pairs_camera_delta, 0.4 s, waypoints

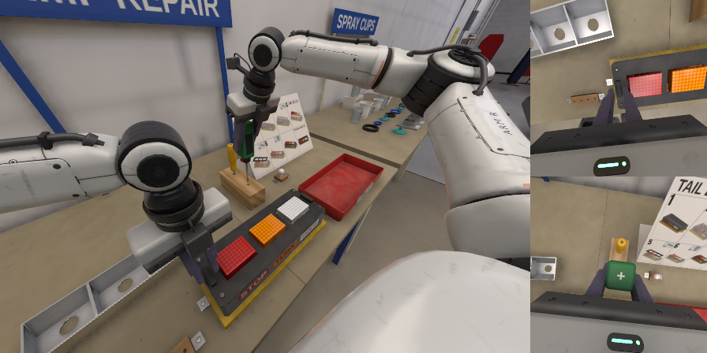R -65 -97 538, -27 55 79, 74 -41 54, 42. L -116 183 346, 0 80 61, 72 -42 55, 21. Base. Camera 474, 0 -80 -61

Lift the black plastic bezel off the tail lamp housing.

R: position x=+0 y=+14 z=+11 rotation rx=+0.4 ry=+0.0 rz=+0.1 grip=-9 | L: position x=+0 y=+19 z=+16 | base forward=+0 left=+0 turn_left=+0.0
